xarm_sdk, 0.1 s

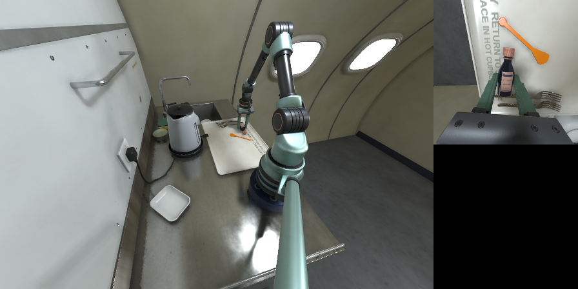R 264 -330 908, 1 -1 -100, 78 63 0, 34. Camera 23 387 1400, 39 -66 -65, -86 -51 0
arm.set_servo_cartesian([264.4, -330.3, 908.0, -180.0, 0.5, 128.7])
arm.set_gripper_position(358)

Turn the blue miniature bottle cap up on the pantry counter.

arm.set_servo_cartesian([264.5, -330.4, 908.2, -180.0, 0.5, 128.8])
arm.set_gripper_position(475)
